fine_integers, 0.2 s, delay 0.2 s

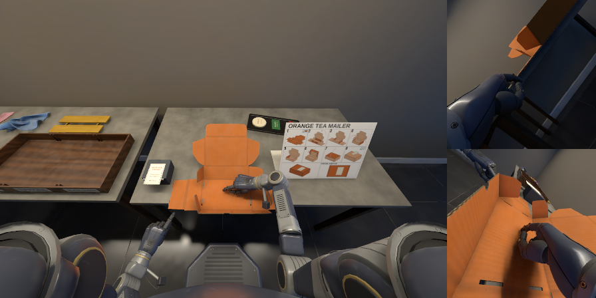R 409 -64 794, 6 25 -97, 23 94 26, 0, tips 33 78 94, 29 109 122, 5 40 64, -9 37 59, -22 37 54. L 260 271 755, 66 -1 -75, -70 37 -61, 0, tips 33 -78 94, 29 -110 121, 5 -40 64, -10 -38 59, -22 -38 54. Base. Head 0 52. Camera 104 0 1526, 62 0 -78, 0 -100 0
40873,-6443,79365,3721,30601,4030,0,3307,7785,9422,2860,10947,12186,525,4045,6402,-949,3722,5909,-2164,3732,5439,26036,27061,75482,-13976,20720,-5294,0,3260,-7784,9406,2904,-11000,12150,543,-4008,6417,-977,-3753,5893,-2221,-3781,5423,0,0,0,1,8992

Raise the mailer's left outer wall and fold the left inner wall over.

40593,-6559,78208,3704,30749,3286,0,3325,7813,9454,2765,9577,12537,526,3963,6383,-952,3729,5901,-2137,3743,5442,29234,26656,79290,-13973,20772,-5369,0,3267,-7776,9414,2909,-10998,12152,534,-4069,6367,-960,-3778,5818,-2192,-3778,5502,-11,2,0,-1,8992
